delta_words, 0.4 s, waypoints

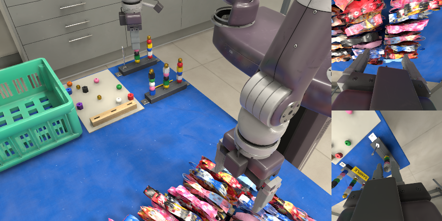R -109 464 853, 0 100 0, -16 0 99, 26. L 146 459 279, 0 100 0, -56 0 83, 94. Base. Camera 566, 0 68 73, 100 0 0

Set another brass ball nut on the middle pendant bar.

R left 5 up 30 near 5 tipaway 0 close 5 L right 0 tipaway 0 B500500500
